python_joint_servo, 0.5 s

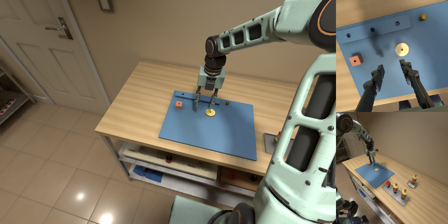R joints 10 37 36 99 -27 53 33, 518 137 104, 0 -1 -100, 6 -100 1, 46. Torso joints 389. Base. Camera -7 156 659, 60 18 -78, 28 -96 0
arm.servo_j([0.183, 0.653, 0.624, 1.727, -0.470, 0.918, 0.572])
arm.gripper.move(0.046)
torso.move(0.389)
base.move(0.000, 0.000, 0.000)

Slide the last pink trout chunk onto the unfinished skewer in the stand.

arm.servo_j([-0.084, 0.822, 0.573, 1.483, -0.504, 0.988, 0.713])
